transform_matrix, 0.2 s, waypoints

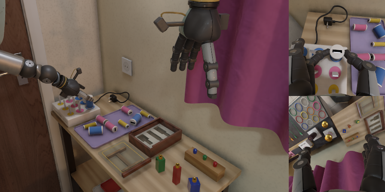R 529 -109 452, 0 0 -100, 0 100 0, 126, tips 0 -75 145, 23 74 147, 0 74 147, -23 74 147. L 306 522 103, 65 29 -70, 41 -91 0, 29, tips 0 25 144, 23 -81 144, 0 -22 146, -23 -86 142. Base. Camera 283 -573 673, 24 85 -47, 96 -27 0
right matrix: -1.000 0.000 -0.002 0.529 0.000 1.000 -0.002 -0.109 0.002 -0.002 -1.000 0.452; gripper: 0.126; thumb: 0.000 -0.075 0.145; index: 0.023 0.074 0.147; middle: 0.000 0.074 0.147; ring: -0.023 0.074 0.147
left matrix: 0.638 0.409 0.653 0.306 0.287 -0.913 0.291 0.522 0.715 0.002 -0.700 0.103; gripper: 0.029; thumb: 0.000 0.025 0.144; index: 0.023 -0.081 0.144; middle: 0.000 -0.022 0.146; ring: -0.023 -0.086 0.142
base: 0.000 0.000 0.000

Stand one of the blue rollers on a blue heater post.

right matrix: -1.000 0.000 -0.003 0.529 0.000 1.000 -0.002 -0.109 0.003 -0.002 -1.000 0.452
left matrix: 0.638 0.409 0.652 0.306 0.288 -0.912 0.291 0.521 0.714 0.002 -0.700 0.104; gripper: 0.028; index: 0.023 -0.082 0.144; ring: -0.023 -0.088 0.141
base: 0.000 0.000 -0.001
